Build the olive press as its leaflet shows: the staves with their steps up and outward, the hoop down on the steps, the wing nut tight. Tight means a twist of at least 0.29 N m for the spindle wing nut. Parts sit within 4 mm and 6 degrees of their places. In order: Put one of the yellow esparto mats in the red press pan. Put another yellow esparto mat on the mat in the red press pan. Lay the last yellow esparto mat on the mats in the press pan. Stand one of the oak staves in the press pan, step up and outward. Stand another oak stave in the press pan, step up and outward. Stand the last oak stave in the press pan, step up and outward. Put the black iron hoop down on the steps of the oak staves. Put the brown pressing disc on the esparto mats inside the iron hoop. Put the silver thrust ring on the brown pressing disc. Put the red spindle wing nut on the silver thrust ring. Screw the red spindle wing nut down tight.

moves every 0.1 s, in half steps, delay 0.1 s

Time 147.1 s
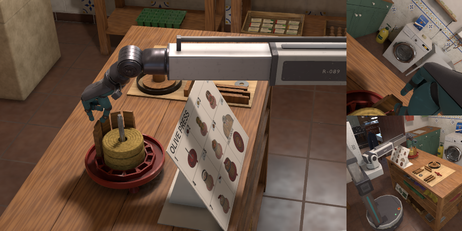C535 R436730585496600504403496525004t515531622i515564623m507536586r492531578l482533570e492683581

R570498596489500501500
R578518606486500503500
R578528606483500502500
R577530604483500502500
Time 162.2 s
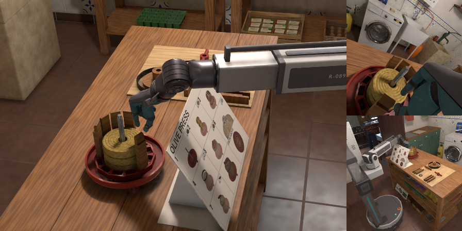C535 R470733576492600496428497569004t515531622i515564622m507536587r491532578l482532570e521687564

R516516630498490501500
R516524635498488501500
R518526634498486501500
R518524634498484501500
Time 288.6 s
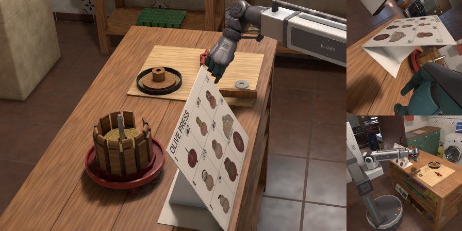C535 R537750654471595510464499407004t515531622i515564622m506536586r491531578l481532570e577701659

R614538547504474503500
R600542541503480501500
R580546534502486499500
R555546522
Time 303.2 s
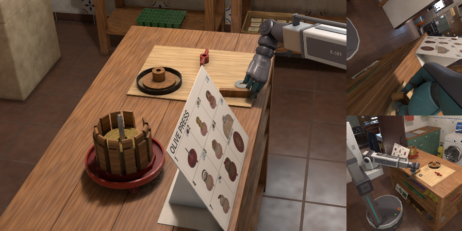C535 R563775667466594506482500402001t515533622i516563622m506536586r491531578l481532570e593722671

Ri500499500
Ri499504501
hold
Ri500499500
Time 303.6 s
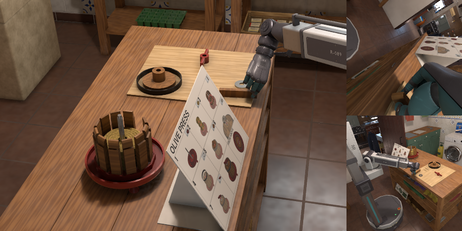C535 R563775667466594506482500402001t515533622i516563622m506536586r491531578l481532570e593722671

Ri501496499
Ri501495499
hold
Ri499504501
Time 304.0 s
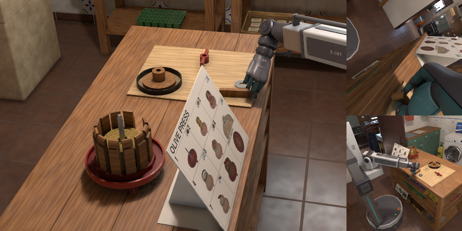C535 R563775667466594506482500402000t515533622i516559621m506536586r491531578l481532570e593722671

hold
hold
Ri500498499
Ri501496499
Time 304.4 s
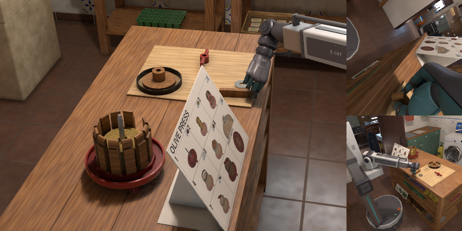C535 R563775667466594506482500402001t515533622i516563622m506536586r491531578l481532570e593722671

Ri500499500
Ri499504501
Ri499504501
Rt501498500
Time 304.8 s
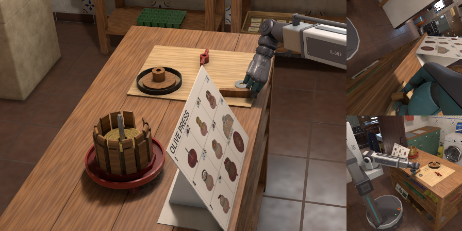C535 R563775667466594506482500402002t515533622i516564622m506536586r491531578l481532570e593722671

Rt500495500i499504500
Rt500493500i499505500
Ri500504500
hold
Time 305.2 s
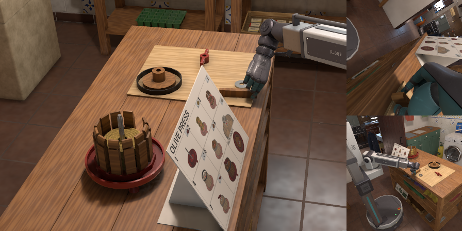C535 R563775667466594506482500402010t515527622i515568622m506536586r491531578l481532570e593722671

hold
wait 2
R499502503500498500500t500503500i499502500
R499502503500496500500t500506500i499499500
R499500503t500509500i500495500
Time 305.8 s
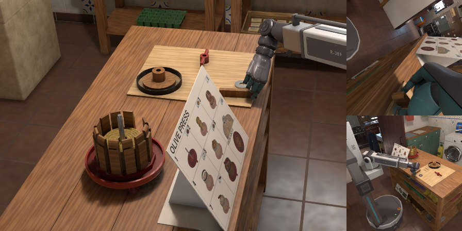C535 R563775667466594506483500401009t515529622i515569623m506536586r491531578l481532570e593722671

R498500501i501492499
Ri501491499
Rt500503500
Rt500501500i500499500
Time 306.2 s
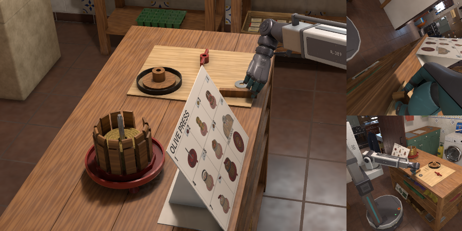C535 R563775667466594506484500401000t515535622i516560622m506536586r491531578l481532570e593722671

Rt501507499i500499500m500500499r500500498l501500499
Rt501509497i501496499m501498496r500499496l501499496
Rt501510497i501495499l502499496
Rt500508498i501493499m500498496r500499496l502499496
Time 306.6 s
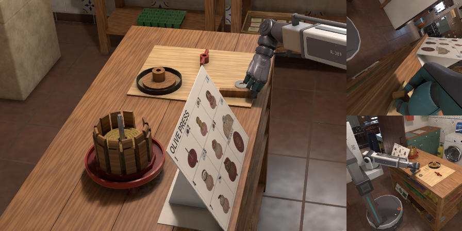C535 R563775667466594506484500401000t515539621i516560622m507535584r492530575l482532567e593722671

Rt500507498m500498496r500499496l502500496
Rm500498496r500499496l501499496
Rm500499496r500499496l501499496
Rm500499496r500499496l500500497
Rm500499496r500499496
Rm501499496r500500496l500501499
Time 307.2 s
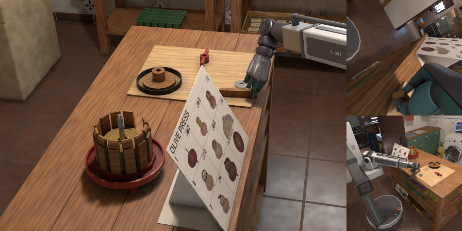C535 R563775667466594506484500401000t515539622i516559622m506533578r492529569l483531560e593722671

R494494501m501499496
R492484502
R486472503m500500497r500500497
R481460503499500498500
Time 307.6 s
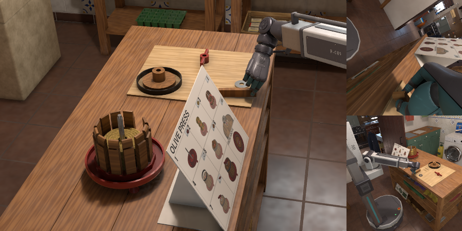C535 R561772668466594506484500401000t515539622i516559622m507532574r492529567l483531559e592719672

R471442505498500492500
R464426506498500488500
R458418507499500485500
R458416507499500485500
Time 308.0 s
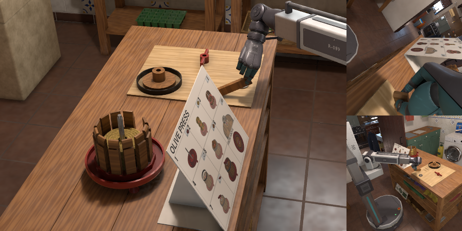C535 R555757669474596505484500401000t515539622i516559622m507533573r492529567l483531559e583706674

R460420506497500486500
R464430506496500489500
R472448506498500492500
R481464503
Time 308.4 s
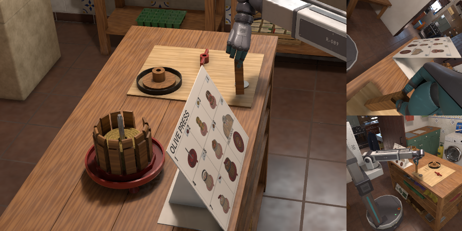C535 R548743670483598503484500401000t515539622i516559622m507533573r492529567l483531559e573693676

R489482501
hold
hold
Rt502508497i500496499l501500500
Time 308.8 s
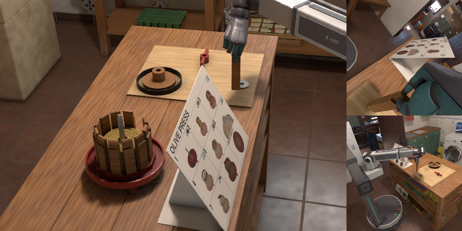C535 R547740670483598503484500401000t514538622i516559622m507533573r492529567l483531559e572692676

R497500499t503509497i501494499m500500499
R485498490t502510496i501493498m500500498r500500497
R468496479500502500500l500500499
R450492466500506500500i501492498m500500498
